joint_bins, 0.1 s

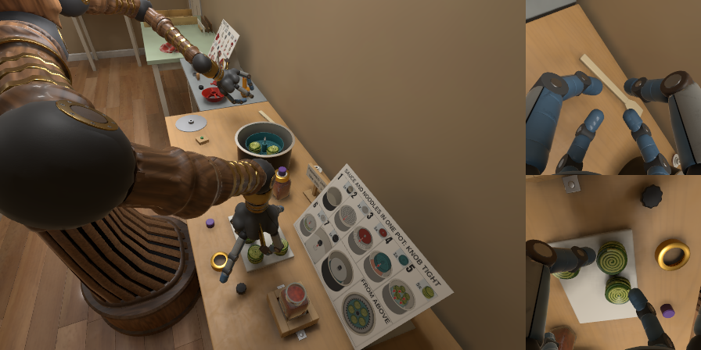R joints 77 96 -131 119 74 -51 -81, 465 -473 97, 0 1 -100, -58 81 1, 68, tips 0 -44 179, 146 0 157, 0 44 179, -146 0 158. L joints 67 77 -122 123 6 -64 -80, 697 320 169, 76 10 -64, 62 20 76, 46, tips 0 32 179, 33 0 179, 0 -33 178, -33 0 179. Torso joints 448. Base. Camera 309 -892 804, 27 67 -69, 94 -35 3

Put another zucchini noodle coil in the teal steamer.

127 124 125 125 124 128 128 81 128 130 127 128 128 128 128 125 127 128 128 129 128 128 128 128 128 128 128 59 128 128 128 128 128 128 128 128 128 128 128 128 128 128 128 128
